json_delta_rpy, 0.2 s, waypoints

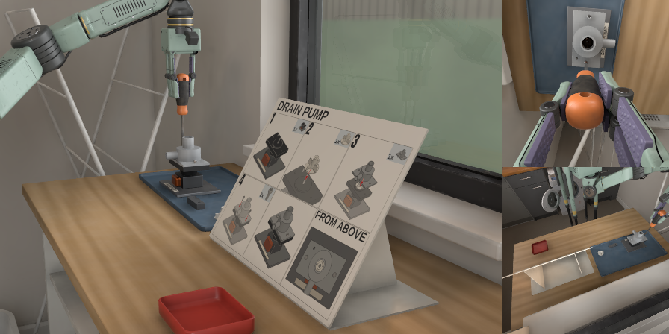R 777 86 246, 0 0 -100, -99 15 0, 31. Base. Camera -21 -1272 403, 58 78 -22, 80 -60 0

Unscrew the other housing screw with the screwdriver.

{"arm": {"position": {"x": 1.2, "y": 1.6, "z": -3.0}, "rotation": {"roll": 0.0, "pitch": 0.0, "yaw": 30.5}, "grip": 0.00}, "base": {"forward": -0.1, "left": 0.0, "turn_left": 0.0}}
